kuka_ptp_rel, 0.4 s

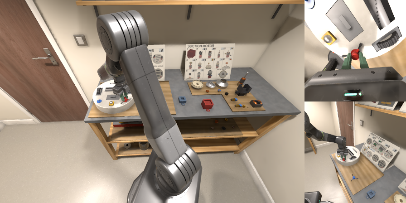R joints -62 43 82 -1 56 -20, 367 426 98, 0 -3 -100, 99 -15 0, 23. Torso joints 491. Base. Camera -96 33 683, 63 26 -73, 38 -92 0

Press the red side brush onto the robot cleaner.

PTP_REL {A1 0.00, A2 1.05, A3 0.22, A4 -0.01, A5 -1.23, A6 0.00}
GRIP(0.9)
